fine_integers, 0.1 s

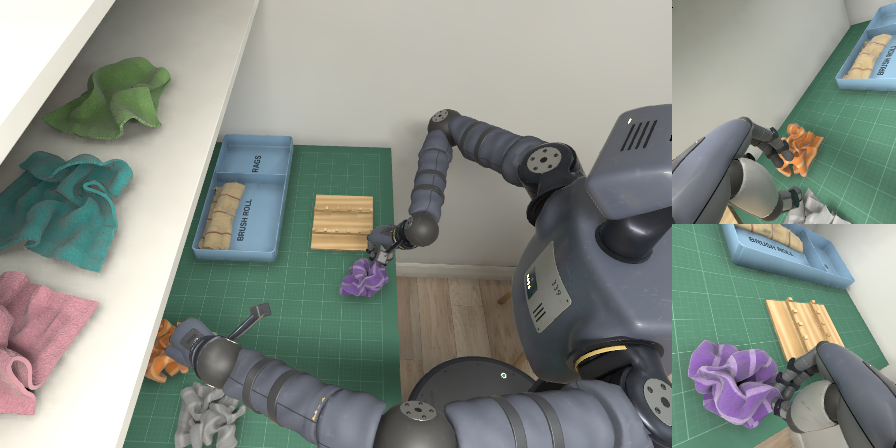R 378 -250 833, -5 6 -100, 68 -73 -8, 0, tips 15 40 123, 23 55 124, 6 56 125, -10 43 56, -22 42 51. L 727 69 983, 4 -16 -99, -82 57 -12, 30, tips 15 -24 125, 24 -69 125, 6 -69 125, -10 -41 66, -22 -39 60. Base. Camera 463 447 1840, 3 -63 -78, -100 -4 0
37779,-25038,83321,-28534,-11341,402,29,1537,4027,12321,2314,5537,12442,635,5574,12450,-1005,4262,5569,-2184,4161,5091,72661,6886,98325,14262,-27466,2470,3001,1509,-2384,12458,2373,-6879,12521,600,-6892,12518,-1012,-4053,6581,-2153,-3930,5967,0,0,0

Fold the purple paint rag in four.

38307,-24469,85102,-28434,-12469,196,0,1549,4651,12112,2261,5247,12340,616,5296,12340,-1055,4239,5575,-2145,4159,5093,72662,6884,98325,14262,-27465,2472,3022,1485,-2363,12459,2371,-6824,12522,597,-6899,12515,-1014,-4057,6598,-2080,-3947,5907,21,0,0
